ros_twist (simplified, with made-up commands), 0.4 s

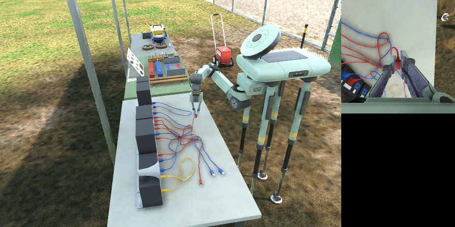R 551 27 955, 5 15 -99, -95 31 0, 12. Base. Camera 831 1345 1808, -7 -85 -53, -99 12 -7

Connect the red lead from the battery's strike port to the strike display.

twist: {linear: {x: 0.075, y: -0.189, z: -0.001}, angular: {x: 0.02, y: -0.02, z: -1.13}}
gripper: {position: 0.000}
cmd_vel: {linear: {x: 0.000, y: 0.000}, angular: {z: 0.000}}
